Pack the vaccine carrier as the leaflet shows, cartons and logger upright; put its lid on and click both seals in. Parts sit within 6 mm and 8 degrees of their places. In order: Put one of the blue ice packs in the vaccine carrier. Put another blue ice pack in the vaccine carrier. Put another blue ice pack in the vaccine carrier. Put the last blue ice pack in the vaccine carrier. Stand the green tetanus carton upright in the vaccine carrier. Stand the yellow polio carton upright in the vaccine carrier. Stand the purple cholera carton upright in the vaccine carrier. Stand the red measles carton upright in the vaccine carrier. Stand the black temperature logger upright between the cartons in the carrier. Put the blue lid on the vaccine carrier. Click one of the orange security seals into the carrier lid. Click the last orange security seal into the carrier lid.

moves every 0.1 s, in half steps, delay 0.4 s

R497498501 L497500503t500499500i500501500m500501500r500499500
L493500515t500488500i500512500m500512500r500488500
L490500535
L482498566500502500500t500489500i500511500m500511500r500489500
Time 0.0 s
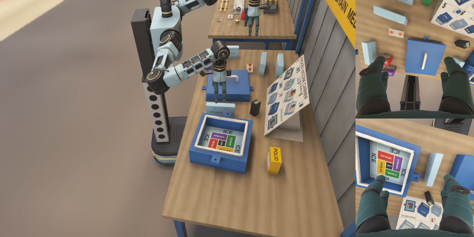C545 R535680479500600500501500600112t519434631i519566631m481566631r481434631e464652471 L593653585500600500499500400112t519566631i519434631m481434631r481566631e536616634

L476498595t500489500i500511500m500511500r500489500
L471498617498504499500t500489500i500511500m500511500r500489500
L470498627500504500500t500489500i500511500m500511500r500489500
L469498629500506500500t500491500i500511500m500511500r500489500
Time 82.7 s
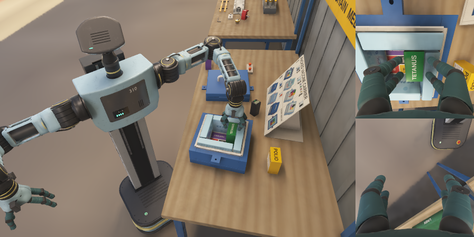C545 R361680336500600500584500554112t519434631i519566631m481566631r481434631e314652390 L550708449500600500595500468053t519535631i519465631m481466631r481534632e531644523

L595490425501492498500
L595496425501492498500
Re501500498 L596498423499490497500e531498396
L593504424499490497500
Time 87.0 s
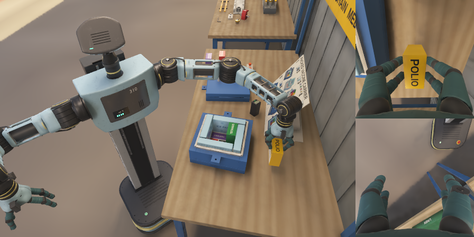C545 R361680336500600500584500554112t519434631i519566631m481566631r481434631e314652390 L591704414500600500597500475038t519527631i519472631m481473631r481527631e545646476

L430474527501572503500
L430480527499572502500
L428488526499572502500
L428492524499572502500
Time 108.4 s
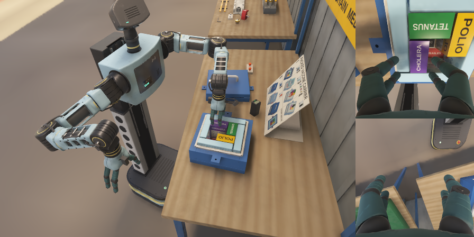C545 R434680369500600500550500587112t519434631i519566631m481566631r481434631e368652396 L532705461500600500468500405066t519542631i519459632m481459632r481541632e539651538

L520498640501464503500
L520500642501462503500
L520500642502460501500
L520500642502460501500
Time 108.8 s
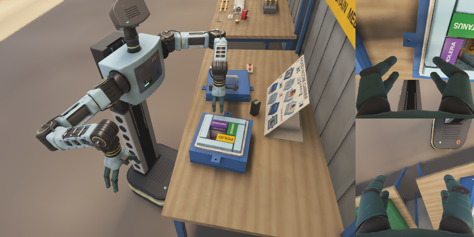C545 R434680369500600500550500587112t519434631i519566631m481566631r481434631e368652396 L536702483501600499479499402070t519543631i519457632m481457631r481543631e539650560

L520500642502458501500
L520500642502456501500
L520500642502454501500
L520500642502454501500
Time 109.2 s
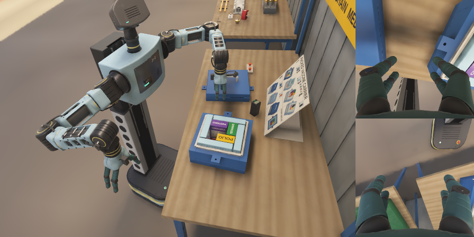C545 R434680369500600500550500587112t519434631i519566631m481566631r481434631e368652396 L540702509500600499504499400070t519543631i519457632m481457631r481543631e529648589

L518500639502454501500
L518500639502454501500e402486558
L520500640502454501500
L520500640502454501500
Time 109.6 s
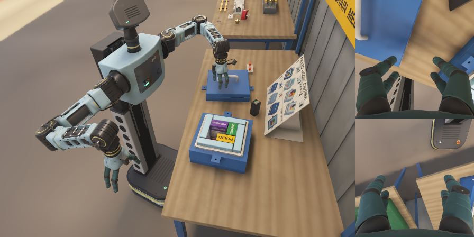C545 R434680369500600500550500587112t519434631i519566631m481566631r481434631e368652396 L544702533500600499530499405070t519543631i519457632m481457631r481543631e512645606

L520500642502452501500
L518500641502452501500
L518500639503454499500e438496515
L518498639503456499500e453500509
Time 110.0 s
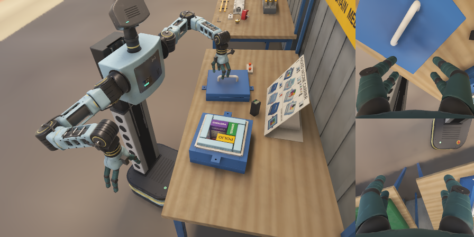C545 R434680369500600500550500587112t519434631i519566631m481566631r481434631e368652396 L548702557500600499555499416070t519543631i519457632m481457631r481543631e495642615

L520500640503458499500e459500507
L520500640502458501500e478498503
L520500640502458501500e487498502
L520500640503460499500e496500501
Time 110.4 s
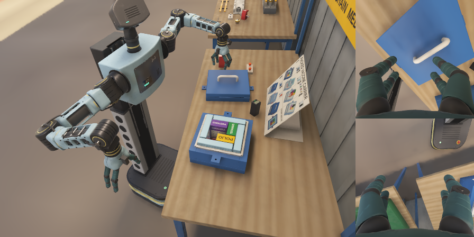C545 R434680369500600500550500587112t519434631i519566631m481566631r481434631e368652396 L551702578500600499574500432070t519543631i519457632m481457631r481543631e486641618

L521502638503462499500e504502499
L521504638503466499500e518504498
L520508635503468499500
L518514628503472499500
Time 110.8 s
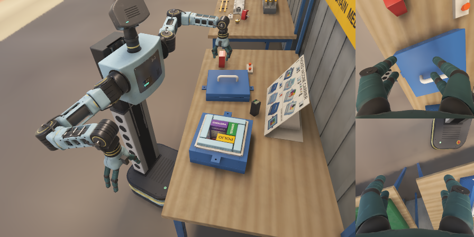C545 R434680369500600500550500587112t519434631i519566631m481566631r481434631e368652396 L555702605499600499590500456070t519543631i519457632m481457631r481543631e480641619

L515522604503478499500
L510526575503484499500
L507520542503490499500
hold
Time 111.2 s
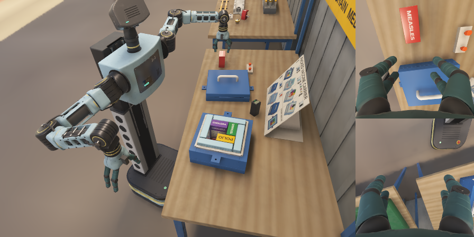C545 R434680369500600500550500587112t519434631i519566631m481566631r481434631e368652396 L559703629500600499597500475070t519543631i519457632m481457631r481543631e484642618

hold
hold
hold
hold
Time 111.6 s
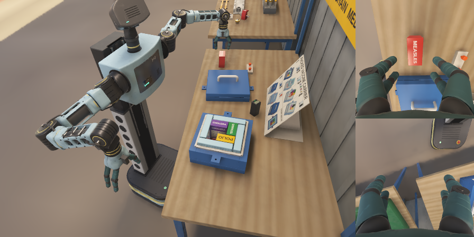C545 R434680370500600500550500587112t519434631i519566631m481566631r481434631e368652396 L561707641500600499599500484070t519543631i519457632m481457631r481543631e488642617

hold
hold
L498498499
L499498497
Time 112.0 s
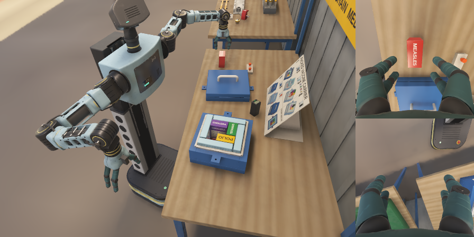C545 R434680369500600500550500587112t519434631i519566631m481566631r481434631e368652396 L561707641500600500599500485070t519543631i519457632m481457631r481543631e489642617

hold
L499500497
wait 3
L496524499t500495500i500503500m500504500r500496500
L496550499
L496568499t500495500m500504500r500496500
L498570499t500495500i500504500m500504500r500496500
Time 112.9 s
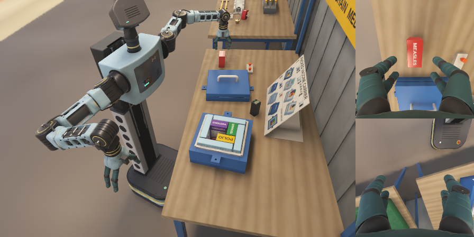C545 R434680369500600500550500587112t519434631i519566631m481566631r481434631e368652396 L561707641500600500599500485070t519543631i519457632m481457631r481543631e489642617

L498556499t500495500m500504500r500496500
L498538499t500495500i500504500m500505500r500495500
L498520499t500495500i500504500m500505500r500495500e504508501
Lt500495500i500504500m500505500r500495500e500508500
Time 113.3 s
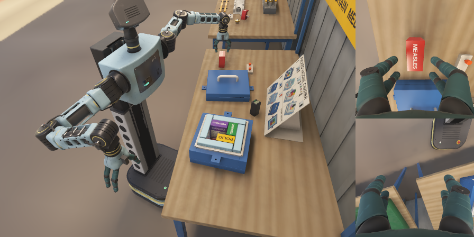C545 R434680369500600500550500587112t519434631i519566631m481566631r481434631e368652396 L561714641500600500599500484063t519538631i519459632m481460631r481540631e490643617

Lt500495500i500505500m500505500r500495500
Lt500495500i500505500m500505500r500495500
Lt500500499i500505500m500506500r500494500
Lt500501500i500506500m500506500r500494500
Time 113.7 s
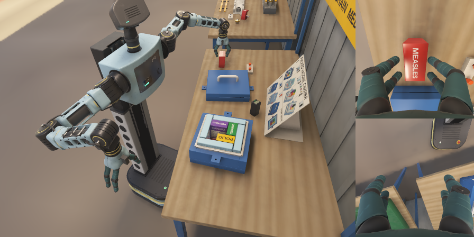C545 R434680369500600500550500587112t519434631i519566631m481566631r481434631e368652396 L561722641500600500599500485054t519532631i519463632m481465632r481535631e492644616

Li500506500m500501500r500494500
Li500506499r500499499
Lt500499500i500503499m500503499r500497499
Lt500495499i500507498m500509498r500492498
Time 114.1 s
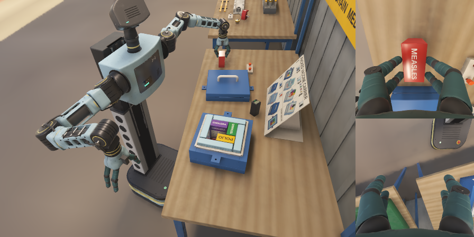C545 R434680369500600500550500587112t519434631i519566631m481566631r481434631e368653396 L561722641500600500599500485044t519529631i519469632m481471632r481529632e492645616

Lt500492498i500512497m500514497r500486497
Lt500490498i500515496m500515496r500484496
Lr500484496
Lt500492498
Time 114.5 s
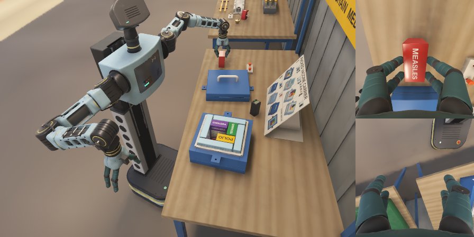C545 R434680369500600500550500587112t519434631i519566631m481566631r481434631e368653396 L561722641500600500599500485041t519529631i519472631m481472631r481529631e492645616

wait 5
L498496499
hold
hold
hold
L498474499
L498448499
L497414497
L495388490
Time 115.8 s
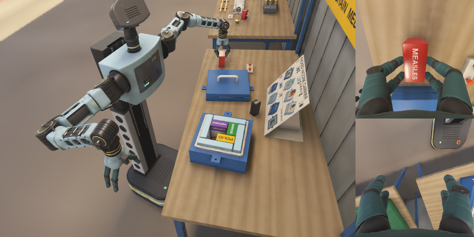C545 R434680369500600500550500587112t519434631i519566631m481566631r481434631e368653396 L561722641500600500599500485039t519528631i519473631m481473631r481527631e492645616

L491376470e472486507
L488376447e470488507
L485394421499502502500e466492506
L480414398
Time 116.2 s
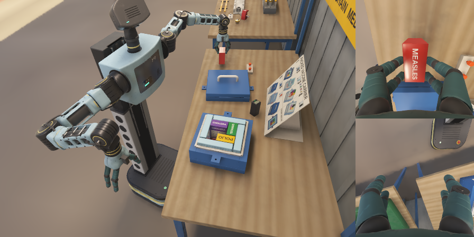C545 R434680370500600500550500587112t519434631i519566631m481566631r481434631e368653396 L561710640500600500599499485039t519528631i519473631m481473631r481527631e488642617

L477440380499502502500
L475462369500502500500
L473480362499504502500
L474492360497504501500e496504501
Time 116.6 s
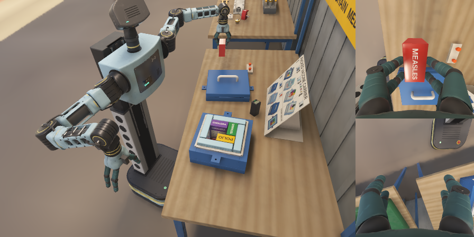C545 R434680370500600500550500587112t519434631i519566631m481566631r481434631e368652396 L558691628500600500599500484039t519528631i519473631m481473631r481527631e483640618

L472498358497504501500e506510500
L474500358
L472498358497504501500
L472500358
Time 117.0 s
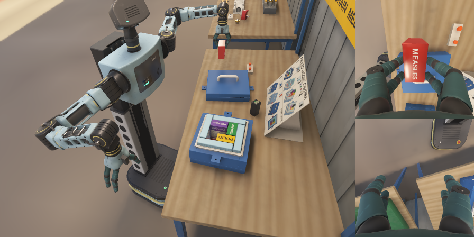C545 R434680369500600500550500587112t519434631i519566631m481566631r481434631e368652396 L554686606500600501598500482039t519528631i519473631m481473631r481527631e479639619

L472500359497504501500
L474500360497504501500
L474500360497504501500
L472500358497504501500
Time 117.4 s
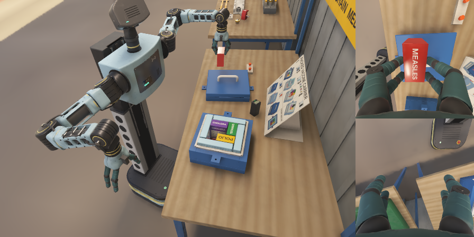C545 R434680369500600500550500587112t519434631i519566631m481566631r481434631e368652396 L550686585501600501598500481038t519528631i519473631m481473631r481527631e482640619

L472500358497504501500
L472500358497504501500
L472500359497504501500
L472500359497504501500
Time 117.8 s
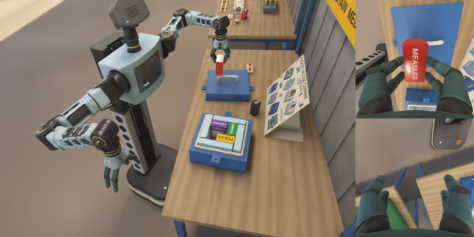C545 R434680369500600500550500587112t519434631i519566631m481566631r481434631e368652396 L546686561500600501598500478038t519528631i519473631m481473631r481527631e492640616

Re500502500 L472500359497504501500e607518403
L470500359498504499500e602512391
L470498359498504499500
L472498359498504499500
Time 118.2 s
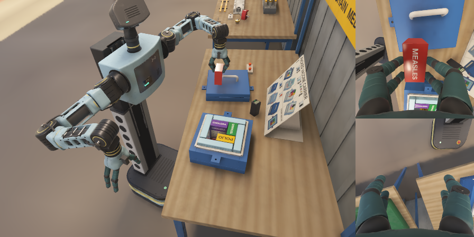C545 R434680369500600500550500587112t519434631i519566631m481566631r481434631e368652396 L542686536500600501597500476038t519528631i519473631m481473631r481527631e510643607

L472498359
L472500359497504501500
L471500361
L469500361498504499500
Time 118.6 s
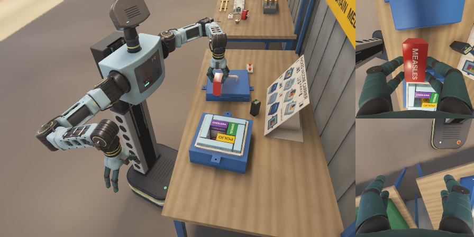C545 R434680369500600500550500587112t519434631i519566631m481566631r481434631e368653396 L537686509500600501597500474038t519528631i519473631m481473631r481527631e532646584

L471500361498504499500
L471500361
L471500361498504499500
L471498361
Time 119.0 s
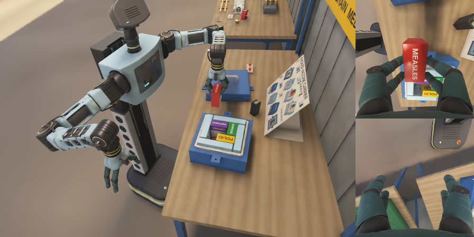C545 R434680369500600500550500587112t519434631i519566631m481566631r481434631e368653396 L533686488499600501596501472038t519528631i519473631m481473631r481527631e538647565

L472498366
L475498375496502499500
L479500400
L484500429
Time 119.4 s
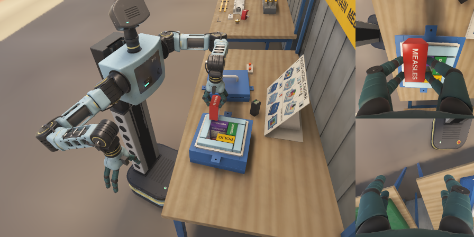C545 R434680369500600500550500587112t519434631i519566631m481566631r481434631e368653396 L528686464499600501595501470038t519528631i519473631m481473631r481527631e539646541

L490500461
hold
hold
hold
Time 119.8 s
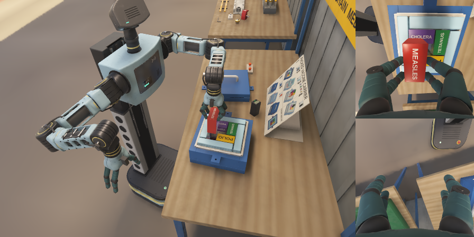C545 R434680369500600500550500587112t519434631i519566631m481566631r481434631e368653396 L524686443499600501595501469038t519528631i519473631m481473631r481527631e533644520

hold
hold
hold
hold
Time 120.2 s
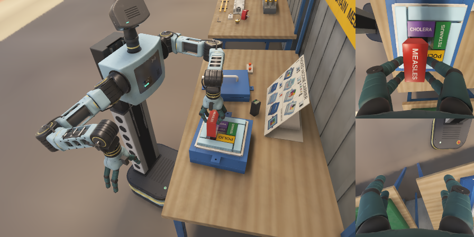C545 R434680369500600500550500587112t519434631i519566631m481566631r481434631e368653396 L524687440500600500595500469038t519528631i519473631m481473631r481527631e530644515

hold
hold
hold
L500498506
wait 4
L497506503
L497514503
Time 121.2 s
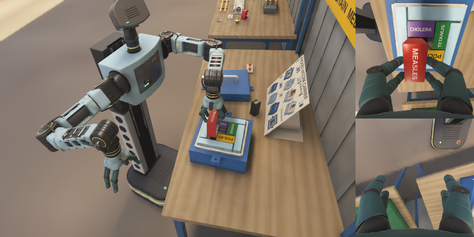C545 R434680369500600500550500587112t519434631i519566631m481566631r481434631e368653396 L524687440500600500595500469038t519528631i519473631m481473631r481527631e530644516

L497518503
L499520502
L499520502
L499522504
L499528504
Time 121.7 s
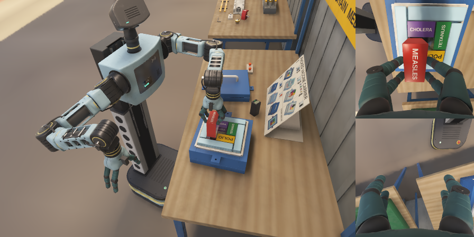C545 R434680369500600500550500587112t519434631i519566631m481566631r481434631e368653396 L524688440500600500595500469038t519528631i519473631m481473631r481527631e531645516

L499536504
L499546502
L497554501
L497558501
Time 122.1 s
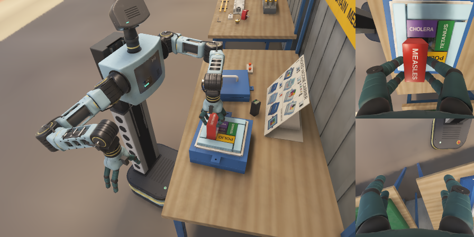C545 R434680369500600500550500587112t519434631i519566631m481566631r481434631e368653396 L523692440500600500595500469038t519528631i519473631m481473631r481527631e531646516

L497558501
L497546501
L497532503
L497518503
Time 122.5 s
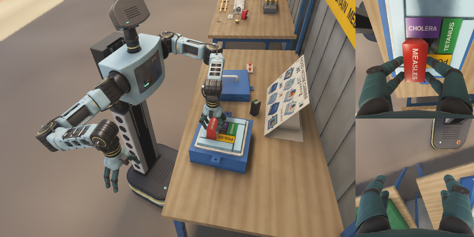C545 R434680369500600500550500587112t519434631i519566631m481566631r481434631e368653396 L523699440500600500595500469038t519528631i519473631m481473631r481527631e531650516

L499510504
hold
hold
hold
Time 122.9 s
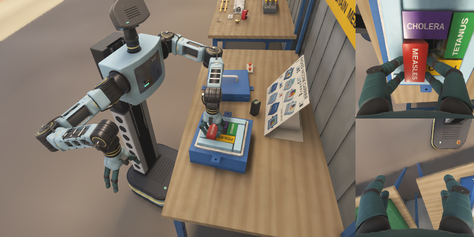C545 R434680369500600500550500587112t519434631i519566631m481566631r481434631e368653396 L523709440500600500595500469038t519528631i519473631m481473631r481527631e530654516

hold
hold
hold
Lt500496499i500507498m500507498r500492498
Lt500499500i500499500m500499500r500499500
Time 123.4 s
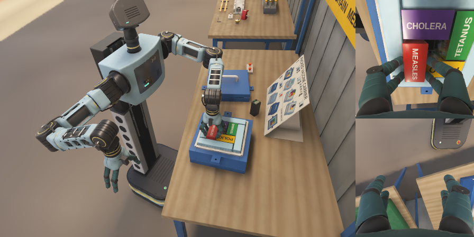C545 R434680369500600500550500587112t519434631i519566631m481566631r481434631e368653396 L523710440500600500595500469038t519528631i519473631m481473631r481527631e530655516

L499496504t500502500i500498500m500498500r500502500
L499492504t500504500i500497500m500497500r500504500
L504480508
L512468515t500501500i500498500m500498500r500503500
L535464535t500501500
L560466558r500501500
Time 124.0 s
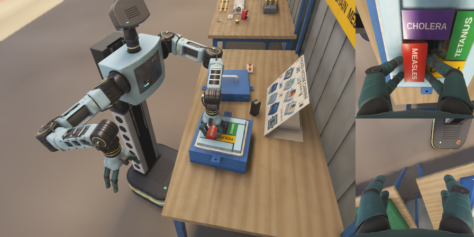C545 R434680369500600500550500587112t519434631i519566631m481566631r481434631e368653396 L523710440500600500595500469043t519529631i519471631m481470631r481529631e530655516

L579474578500498500500i500499500
L589482587500496500500
L592490590
L591494592502496501500
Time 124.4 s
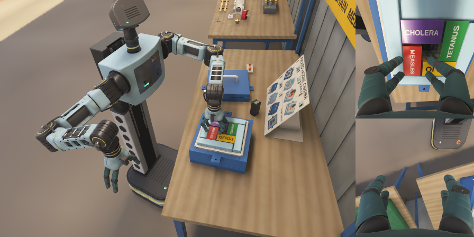C545 R434680369500600500550500587112t519434631i519566631m481566631r481434631e368653396 L528704444500600500595500469047t519532631i519469631m481469631r481532631e533652521

L591498592503494499500
L594498591503494499500
L594500591501494498500
L594500591500494500500
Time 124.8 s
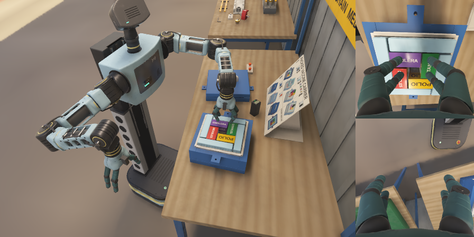C545 R434680369500600500550500587112t519434631i519566631m481566631r481434631e368653396 L542702457500600499596500471047t519532631i519468631m481469631r481532631e537651532

L591500592500494500500
L591500592500494500500
L592500590501494498500
L592504590501494498500
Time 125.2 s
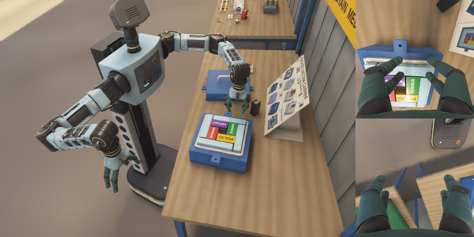C545 R434680369500600500550500587112t519434631i519566631m481566631r481434631e368653396 L559702472500600500597500474047t519532631i519468631m481469631r481532631e540651545

L591508588501494498500
L584514583
L566522567501496498500
L547526548
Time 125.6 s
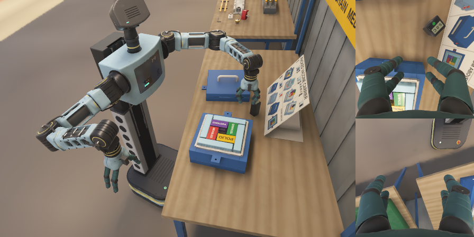C545 R434680369500600500550500587112t519434631i519566631m481566631r481434631e368653396 L575702488500600500597500478047t519532631i519468631m481469631r481532631e540650555

L525520527
hold
hold
L499500502500500500500
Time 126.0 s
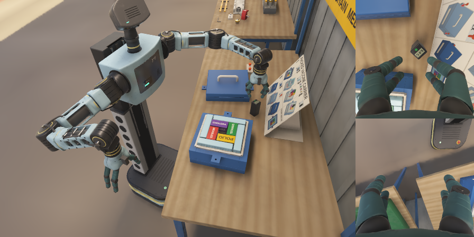C545 R434680369500600500550500587112t519434631i519566631m481566631r481434631e368653396 L589705501500600500598500480047t519532631i519468631m481469631r481532631e539651559

hold
hold
hold
L497498501
hold
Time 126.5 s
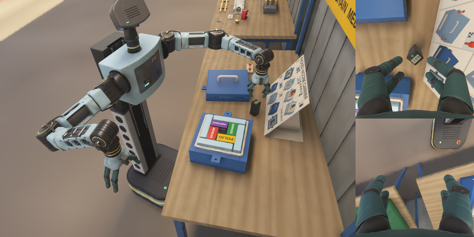C545 R434680369500600500550500587112t519434631i519566631m481566631r481434631e368653396 L591707503500600500598500481047t519532631i519468631m481469631r481532631e539651560

L497512501t500495501i500505500m500505500r500495500
L498538499500498500500
L498562499i500505500m500505500r500495500
L497572501t500495500i500505500m500505500r500495500
L499564502t500494500i500505500m500505500r500494500
L499550504t500494500i500505500m500505500
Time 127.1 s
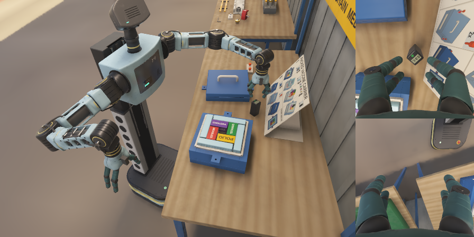C545 R434680369500600500550500587112t519434631i519566631m481566631r481434631e368653396 L591707503500600500598500481046t519531631i519469631m481469631r481531631e539652560

L499532504t500494500i500505500m500505500r500494500
Lt500494500i500505500m500505500r500494500
L497504501t500494500i500505500m500505500r500494500
Lt500494500i500505500m500505500r500494500
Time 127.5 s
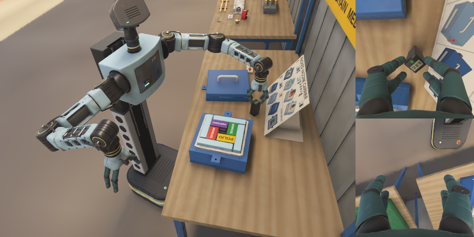C545 R434680369500600500550500587112t519434631i519566631m481566631r481434631e368653396 L591718503500600500598500482033t519524631i519475631m481475631r481525631e539656558

Lt500499500i500505500m500501500r500494500
Lt500497499i500503499m500504499r500496499
Lt500494497i500508497m500509497r500492497
Lt500490496i500512495m500514495r500488495
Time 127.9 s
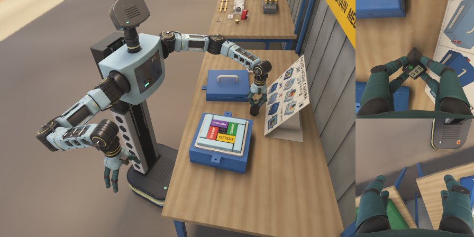C545 R434680369500600500550500587112t519434631i519566631m481566631r481434631e368653396 L591723503500600500598500482021t519517632i519481631m481480631r481519631e539657558

Li500513495m500515494r500487494
hold
L499494502r500488495
L499476502m500513495
